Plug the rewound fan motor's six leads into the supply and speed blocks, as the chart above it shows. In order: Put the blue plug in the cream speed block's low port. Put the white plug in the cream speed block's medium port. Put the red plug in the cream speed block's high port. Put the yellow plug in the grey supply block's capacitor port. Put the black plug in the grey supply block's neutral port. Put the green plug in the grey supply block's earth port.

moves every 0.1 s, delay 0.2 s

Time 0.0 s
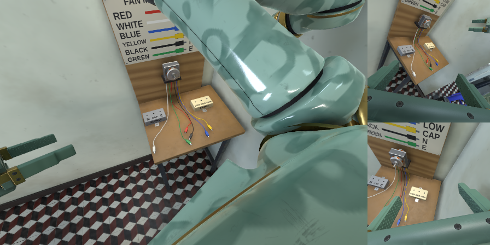C552 R540553367464567565568472568110e489503322 L432567290556538573582462457110e402592194

hold
B501501498
B504505494
R500500500 L500500500 B508511488
B512516483
B515520477
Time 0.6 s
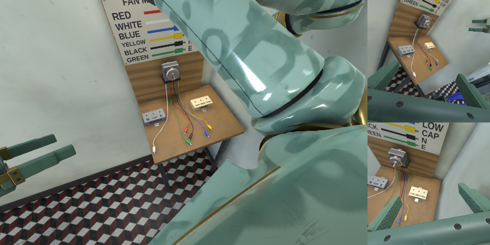C552 R540553367463567565568472568110e488503322 L432567290556538573582462457110e402592194

B518523472
B521527468
B524530466
R499499499 B525532464
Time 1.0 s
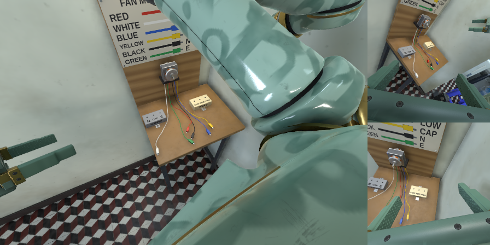C552 R540553367463567565568472568110e488503322 L432567290556538573582462457110e402592194

B526532462
B527533461
L501499500 B527533461
B525531463
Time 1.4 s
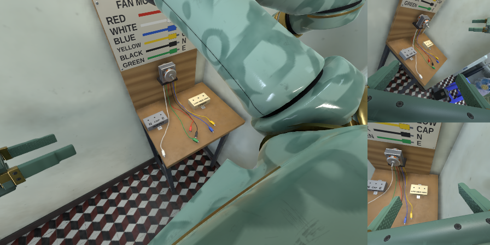C552 R540553367463567565568472568110e488503322 L432567290556538573582462457110e402592194

B523530465
B521528468
B519524472
B516520477
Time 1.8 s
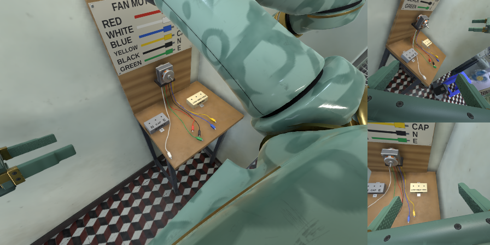C552 R540553367464567565568472568110e488503322 L432567290556538573582462457110e402592194

B513516482
B509511487
B504506493
hold
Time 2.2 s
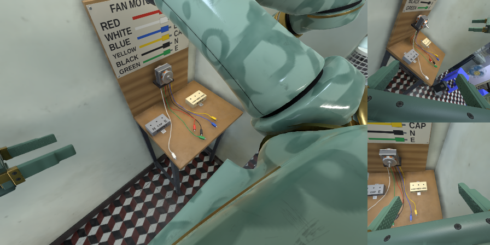C552 R540553367464567565568472568110e489503322 L432567290556538573582462457110e402592194

hold
hold
hold
hold
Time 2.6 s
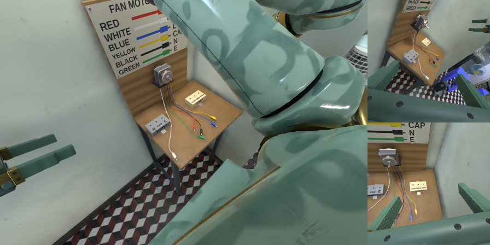C552 R540553367464567565568472568110e488503322 L432567290556538573582462457110e402592194

hold
R500502500501499499495
R499505501502497497489
R498510502503493494500
R498514502505491491494
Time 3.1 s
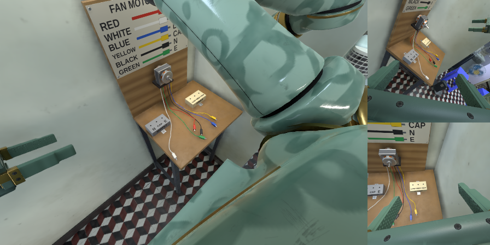C552 R540554367464567565567470568099e488505322 L432567290556538573582462457110e402592194

R497517503506489489500
R497519503506488489493
R497519503506488489500
R497519503506488488494
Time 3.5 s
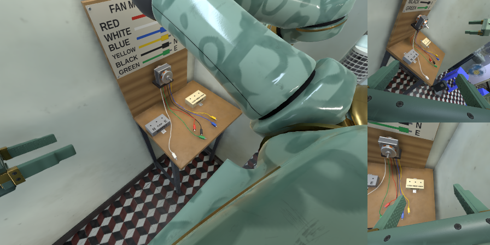C552 R538561368464567565551456574086e487512325 L432567290556538573582462457110e402592194

R496519503506488488500
R496519504507488489494
R497519504507488489500
R497519503506488488494e495527500
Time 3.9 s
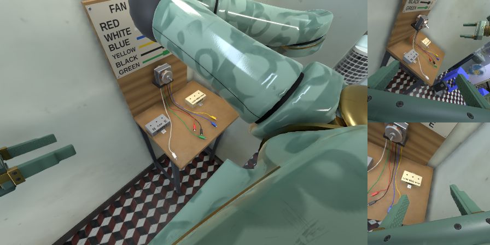C552 R537570370463567564527442576074e485521326 L432567290556538573582462457110e402592194

R496519503506488488500
R496519503506488489494
R497519503507488489500
R497519504507488488494
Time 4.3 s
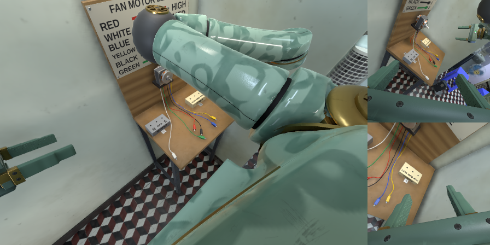C552 R535578372463567564502431573062e483532326 L432567290556538573582462457110e402592194

R497520503506488488500
R497519503506488489493
R496519503507488489500
R496519503507489489494
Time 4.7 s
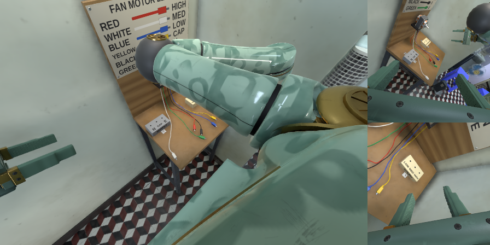C552 R534587373463567564476426563049e482543324 L432567290556538573582462457110e402592194

R497519503506489488500
R496519504506488488494
R497518504506489490500
R497516502506490491494
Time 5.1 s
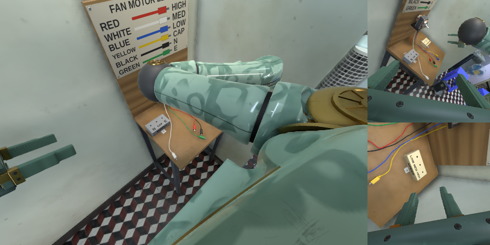C552 R532596375464567564452427549037e482555320 L432567290556538573582462457110e402592194

R498511501504493493500
R499506501502496496500
hold
hold
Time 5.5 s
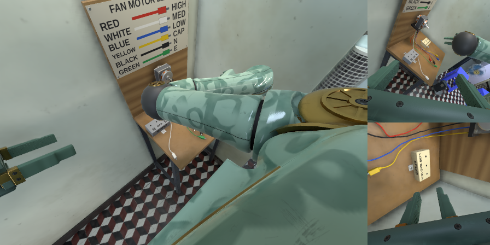C552 R531602376463567564437431536031e482563316 L432567290556538573582462457110e402592194

hold
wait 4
Re502513494
Re505528487
Re509535483
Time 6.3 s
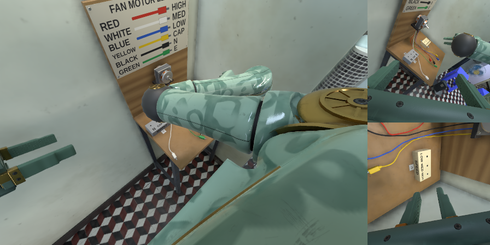C552 R531602376463567564437431536031e482565315 L432567290556538573582462457110e402592194

Re512537481
R500500499e516538480
Re520537480
Re523536480
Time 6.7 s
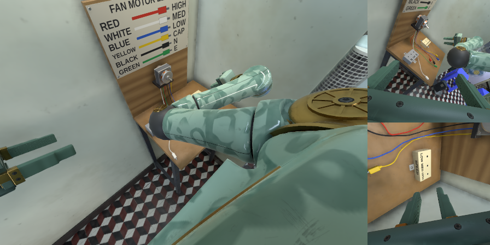C552 R531602376464568564436432536031e488581307 L432567290556538573582462457110e402592194

Re528535480
R500500499e532534480
R500500499501500501500e537533480
Re542531481
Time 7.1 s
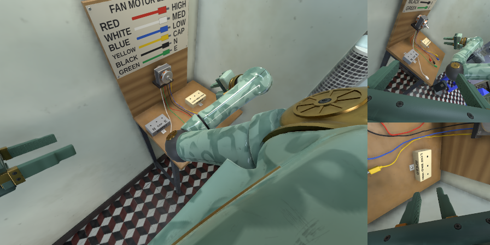C552 R531602376464568564436432536031e500597299 L432567290556538573582462457110e402592194

R500500500e547527481
Re552523482
R501500499e555519484
Re539511489
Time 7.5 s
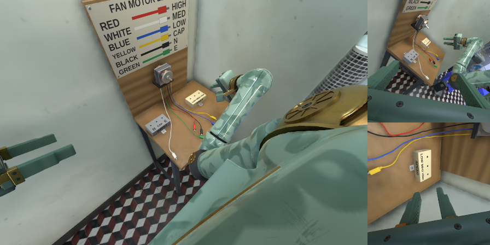C552 R531602376464567565436432536031e521609290 L432567290556538573582462457110e402592194

hold
hold
hold
R501500500
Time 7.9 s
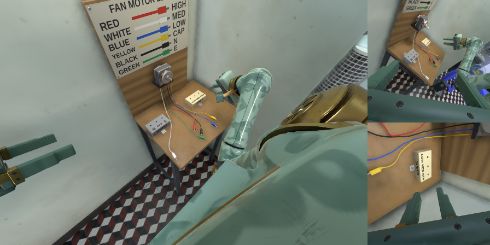C552 R531602376464567565436432535031e531611288 L432567290556538573582462457110e402592194

R501501499499500500489
R501502495499499500500
R501504491498497499500
R501506488495493496500
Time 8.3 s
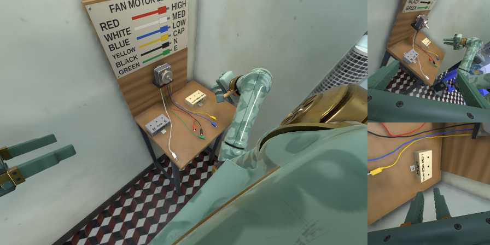C552 R531603375463568564436432535020e531612287 L432567290556538573582462457110e402592194

R501506487493490494500
R500506489492489493500
R501506491491488493500e536499512
R501506491491487493500e552497512
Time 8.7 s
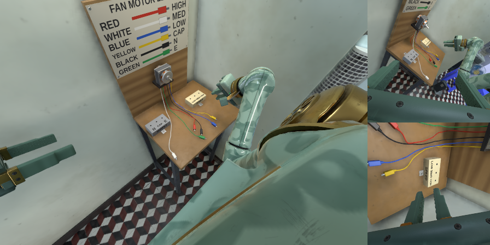C552 R531606370462576552426441532020e536612289 L432567290556538573582462457110e402592194

R502506491490486492500e558492512
R502506491490487492500e559486514
R501506491490487493500e556481515
R501506491490487493500e551477517
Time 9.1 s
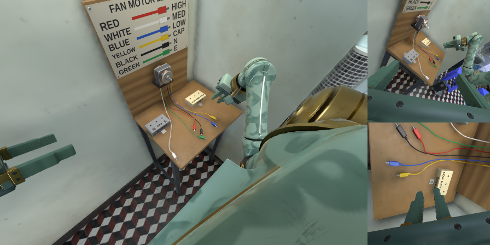C552 R532608367464587533414455524020e560609295 L432567290556538573582462457110e402592194

R501505492491487493500e545474519
R501505493491487493500e538472521
R501505493490487493500e532470522
R501505493490487493500e525470523
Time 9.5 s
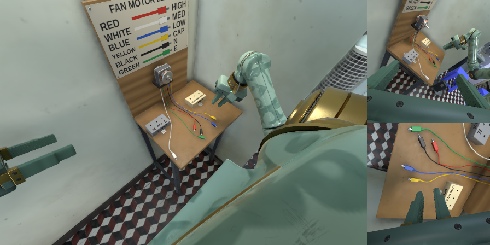C552 R532611363470594513406468512020e580598303 L432567290556538573582462457110e402592194

R501505493491487493500e517474523
R501505494491487493500e510478522
R501505495490487493500e504479522
R501505495490487493500
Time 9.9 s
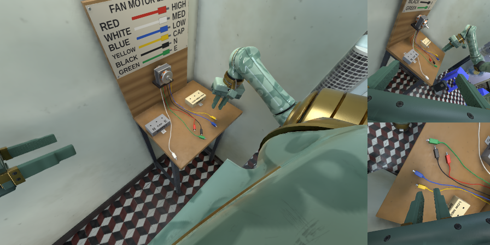C552 R532613360481598494402480496020e588586313 L432567290556538573582462457110e402592194

R500505495491487493500
R500505495491487493500e499478523
R500505495491487493500e497477523
R500505496491487493500e492480522
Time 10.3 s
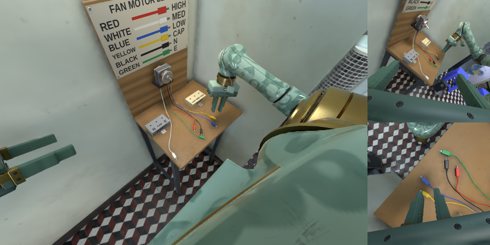C552 R532616358495597477403490479020e588576324 L432567290556538573582462457110e402592194

R501505496491487493500e488484520
R501505496491487492500e486486519
R500505497491487492500e483489518
R500505497491487493500e482493516
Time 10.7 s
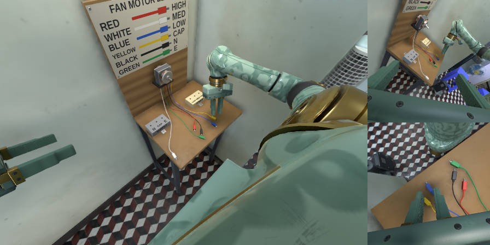C552 R533619357513592464408497460020e583569333 L432567290556538573582462457110e402592194

R500506497491487493500e480495515
R500506498491487492500e479496514
R500505498491487492500e478496513
R500506498492488493500e479496511
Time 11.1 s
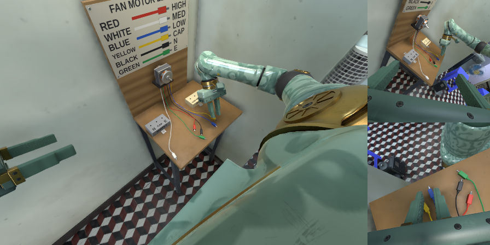C552 R533621356531584455417500444020e574566340 L432567290556538573582462457110e402592194

R501506498493490494500e482497508
R501507499495493496500e487500505
R500506499498495498500e492501503
R500503499
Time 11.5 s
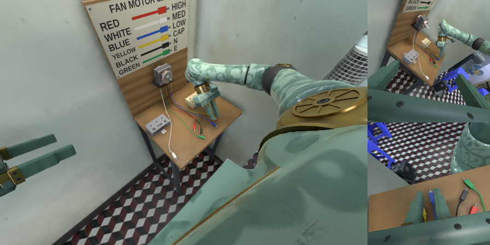C552 R533624355545575452427500432020e566565343 L432567290556538573582462457110e402592194

hold
hold
hold
R500500500
R501502500500501500500
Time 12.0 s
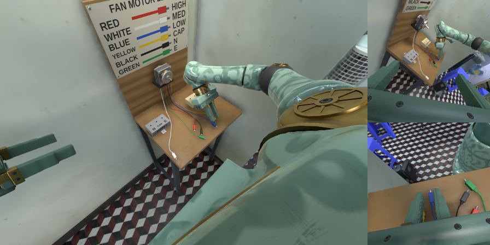C552 R533625355547575453428501430020e565565344 L432567290556538573582462457110e402592194

R501503500
R501504499499502500500
R500505499e498499501
R500505500500502500500e498498501
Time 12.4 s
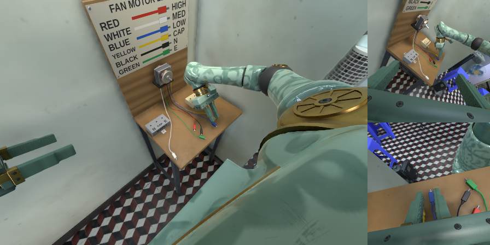C552 R533626355546574451427500432020e565566343 L432567290556538573582462457110e402592194

R501505500500502500500e499500500
R501505499e499501500
R500505499500501500500e499500501
R500505500500502500500e498500501
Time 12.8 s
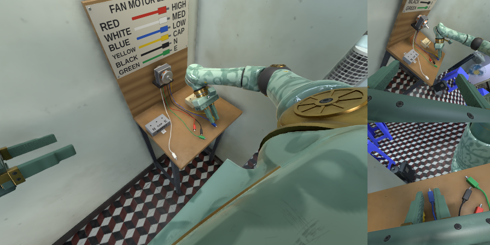C552 R533629355545574450425500434020e564566344 L432567290556538573582462457110e402592194

R501505500e498500500
R500504499e498501500
R500504500e499501500
R501505500
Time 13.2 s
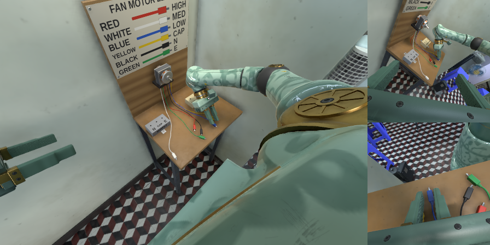C552 R533631355544574449424500435020e563566344 L432567290556538573582462457110e402592194

R501505500
R501505499
R500505499
R499505500
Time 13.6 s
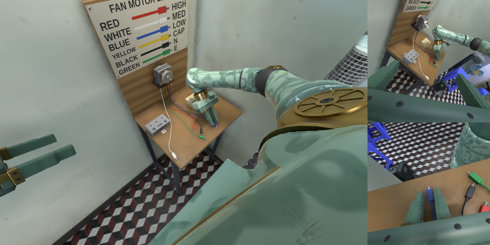C552 R534634355544574449424500435020e563567343 L432567290556538573582462457110e402592194

R500505500
R500500500
hold
hold
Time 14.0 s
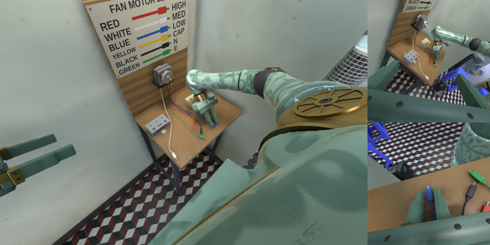C552 R533635355544574449424500435020e562568343 L432567290556538573582462457110e402592194

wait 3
R500499500
R501499500500500500480
hold
R500499499
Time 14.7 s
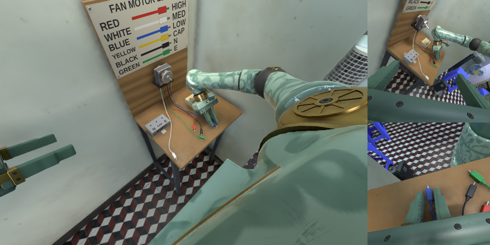C552 R533635355544574449424500435018e562567343 L432567290556538573582462457110e402592194

hold
hold
hold
R500493500
R500487501501500501500
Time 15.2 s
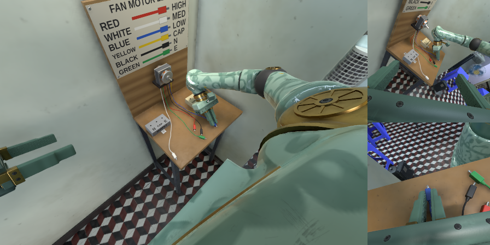C552 R533635355544574449424500435010e562567343 L432567290556538573582462457110e402592194

R498481502505501503500
R497477503509501506500
R496479505511502508500
R494484505513502509500
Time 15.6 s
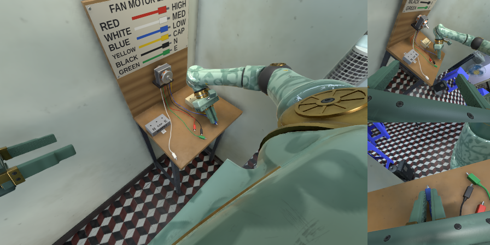C552 R533628356541578453424501435010e568562344 L432567290556538573582462457110e402592194

R493487506514502510500
R493488507514502510500
R493490508514502510500
R492491509514502510500
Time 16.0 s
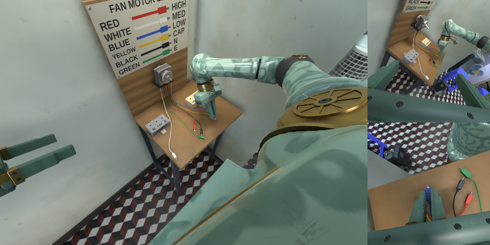C552 R530621359528591470422503438010e577556342 L432567290556538573582462457110e402592194

R491492509514502511500
R490493510514503511500
R490494511514502510500
R489495512514502510500
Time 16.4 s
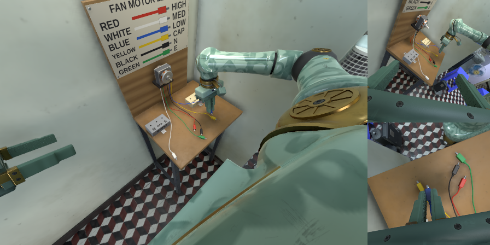C552 R526617363513599490419504441010e584550339 L432567290556538573582462457110e402592194

R489495512514502510500
R489496512515502510500
R489498513515502510500
R489498514514502510500
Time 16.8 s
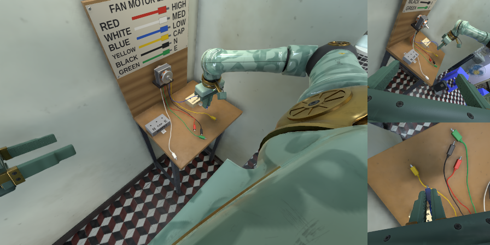C552 R521615368498599512417505445010e589546337 L432567290556538573582462457110e402592194

R488499514514502511500
R489500514515502510500
R489500515515502510500
R489501515514502510500
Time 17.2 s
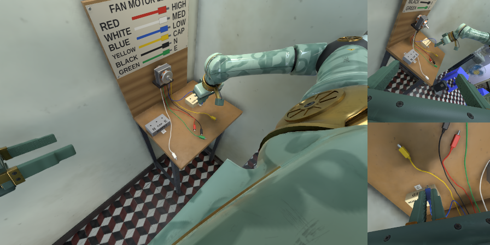C552 R516615375484593534415504448010e591544336 L432567290556538573582462457110e402592194

R489502515514502510500
R489502516515502510500
R488502518514502509500
R488504519512502508500
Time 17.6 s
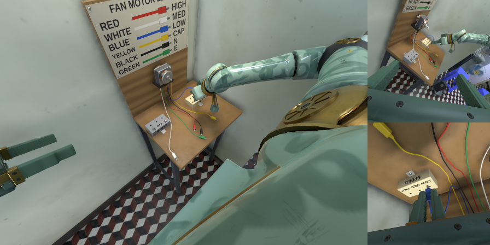C552 R511616382472580553413502451010e591546335 L432567290556538573582462457110e402592194

R490504516507501505500
R493503512504501503500
R497501507
hold
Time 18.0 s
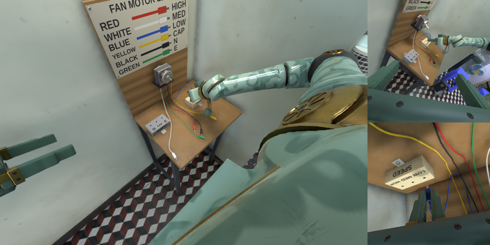C552 R506617389465568564412500453010e588553336 L432567290556538573582462457110e402592194

hold
hold
R501501501
R501503502500500499500
R502506502
